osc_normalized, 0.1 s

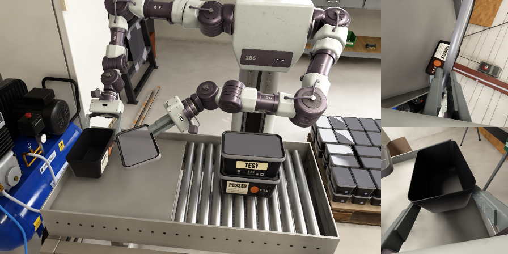R 431 -547 55, 86 5 -50, 6 -100 0, 102. L 467 -360 122, 43 -79 -44, 21 -39 90, 10. Camera 1259 -102 736, -80 -13 -58, -16 99 1

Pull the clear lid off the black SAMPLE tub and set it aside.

[0.000, 0.003, -0.012, 0.000, 0.000, 0.000, -0.23, 0.011, 0.025, -0.082, 0.010, 0.007, 0.024, 1.00]
